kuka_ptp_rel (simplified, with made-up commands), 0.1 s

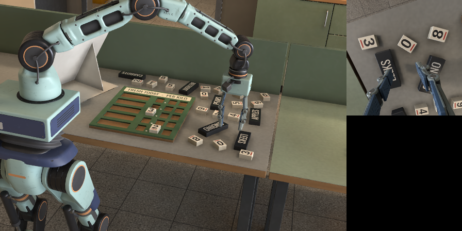R joints 67 58 0 60 2 62 -67, 287 -593 80, 2 1 -100, 2 100 2, 58. Torso joints 384. Base. Camera -1235 -748 850, 87 21 -45, 26 -96 6

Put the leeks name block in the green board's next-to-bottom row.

PTP_REL {A1 -0.01, A2 4.02, A3 -0.22, A4 -7.24, A5 -0.33, A6 3.17, A7 -0.15}
